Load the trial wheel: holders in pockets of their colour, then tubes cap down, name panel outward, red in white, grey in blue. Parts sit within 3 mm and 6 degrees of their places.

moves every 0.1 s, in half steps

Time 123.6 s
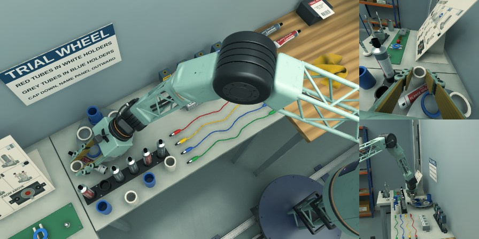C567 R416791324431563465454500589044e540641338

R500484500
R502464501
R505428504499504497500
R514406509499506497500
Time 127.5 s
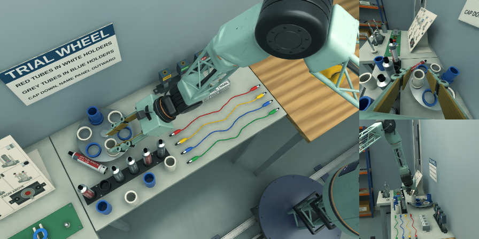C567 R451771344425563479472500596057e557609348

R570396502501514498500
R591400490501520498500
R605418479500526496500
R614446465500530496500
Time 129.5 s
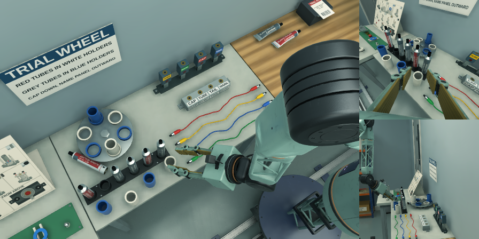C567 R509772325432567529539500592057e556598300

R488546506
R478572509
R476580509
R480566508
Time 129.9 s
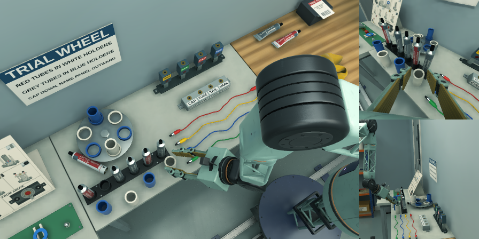C567 R506785327432567529539500592057e549611302

R487546505
R496520503
hold
hold
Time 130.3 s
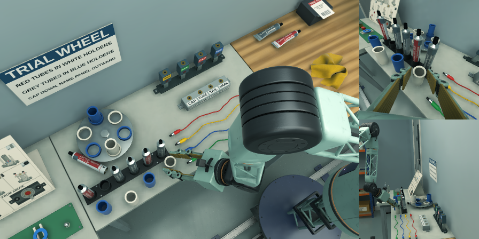C567 R504791327432567529539500592057e545617303

R500498500500500500484
hold
hold
hold
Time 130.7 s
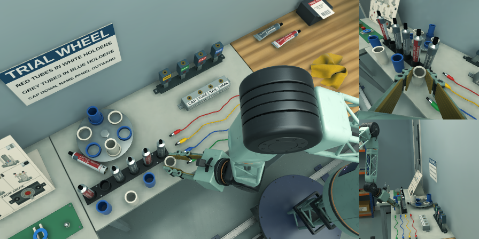C567 R504791327432567529539500592043e545617303

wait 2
R500500500500500500496
R500496500
R500480500
R503458499
R506422496
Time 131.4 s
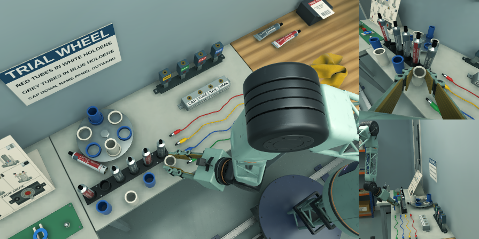C567 R504787327431567529539500592043e547613303

R511392496
R509376500
R505374504
R496376509
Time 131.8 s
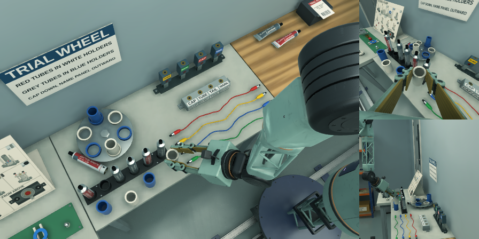C567 R506764327432567529539500592043e563589303

R489372515
R476382526
R460398538
R440426551
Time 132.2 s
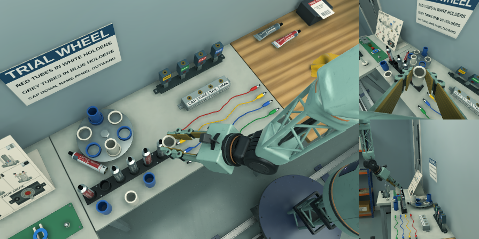C567 R501740332432568529539499592043e584567306

R424458563
R412494573
R402526580
R400552581
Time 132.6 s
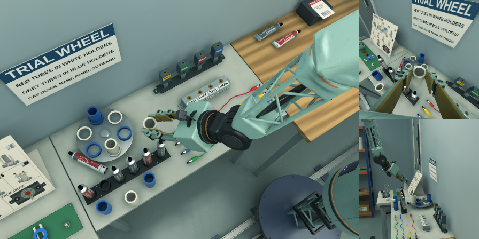C567 R484736346433568529539500592043e583569316

R401568577
R408580574
R412586569
R415592568
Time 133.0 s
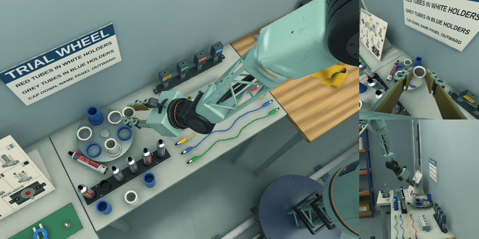C567 R465751362433568529539499592043e568586327

R418598565
R429592557
R438582546
R456564532
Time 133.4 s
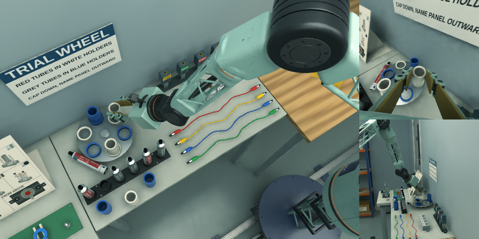C567 R449769374433568529539500592043e556606336

R476546518
R492526507
hold
R501504498
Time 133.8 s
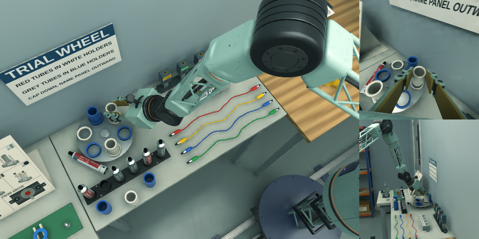C567 R446776376432567529539500592043e552612339

hold
hold
R500510500
R501518498498500499500
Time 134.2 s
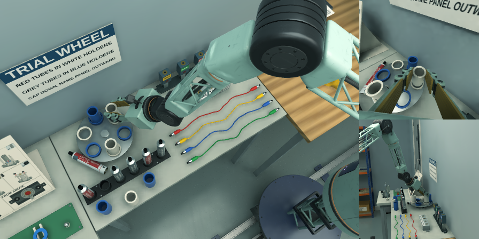C567 R446776376432567529539500592043e552613339

R500524500
R500524500500500500500
R500520500
R500518500
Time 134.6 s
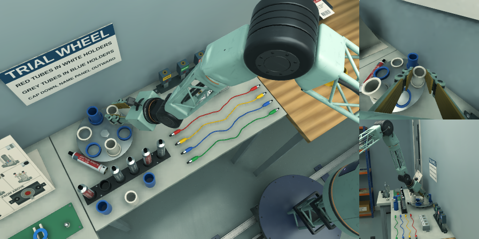C567 R446781376432567529539500592043e550617339

R500510500
hold
hold
R500502500500500500514
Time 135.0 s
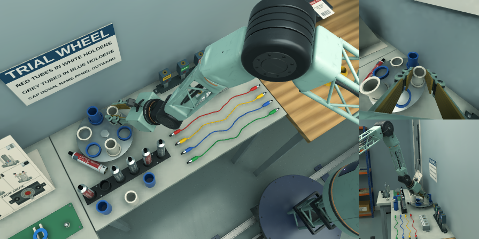C567 R446782376432567529539500592043e550618339

hold
hold
hold
hold
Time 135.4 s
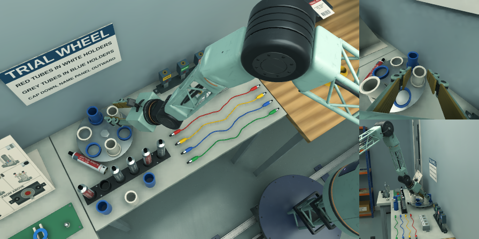C567 R446783376432567529539500592057e550618339

hold
R505482498
R511464496
R514446493
R520446490
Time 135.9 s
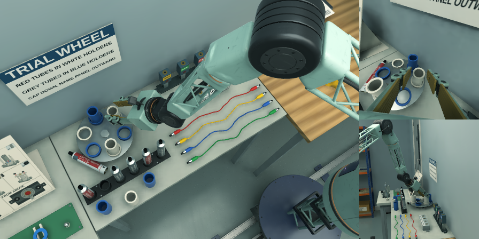C567 R448776375432567529539500592057e552612338

R532446480500496500500
R548446463500492500500
R561442441500488500500
R572440417500484500500
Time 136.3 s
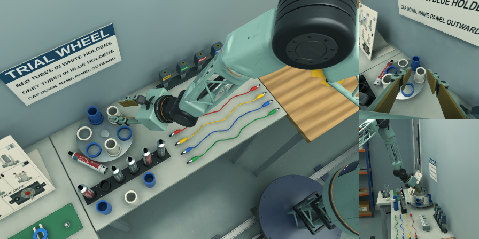C567 R457765368430566526535500594057e560599335

R578442400500482500500
R576450392499480502500
R570464385499480502500
R570474380499478502500
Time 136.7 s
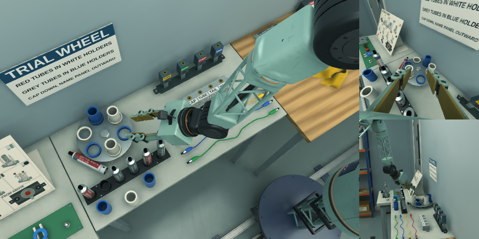C567 R472754347426565517523500597057e568586326

R567488377499476502500
R566506379497476501500
R557532390497476501500
R547554405497478501500
